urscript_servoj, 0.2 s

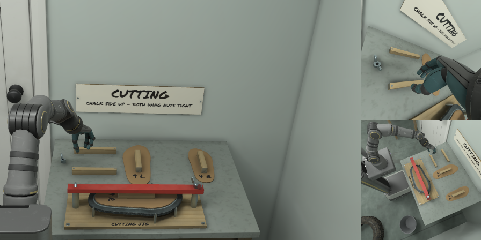R joints 3 26 -8 93 -30 34 55, 570 -131 113, -1 1 -100, 73 -68 -1, 27, tips 13 20 104, 17 60 105, 3 61 105. Torso joints 501. Base. Camera -1000 -209 1095, 87 -14 -48, -11 -99 9
servoj([0.0558, 0.4480, -0.1335, 1.6311, -0.5173, 0.5861, 0.9568])
rq_move(168)
set_thumb([0.013, 0.020, 0.104])
set_index([0.017, 0.060, 0.105])
set_middle([0.003, 0.061, 0.105])
set_torso([0.501])
set_base([0.000, 0.000, 0.0000])

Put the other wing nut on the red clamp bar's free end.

servoj([-0.1316, 0.7296, -0.2153, 1.3021, -0.5446, 0.8462, 1.3334])
rq_move(154)
set_thumb([0.012, 0.017, 0.105])
set_index([0.017, 0.062, 0.106])
set_middle([0.003, 0.062, 0.106])
set_base([0.000, 0.000, 0.0001])
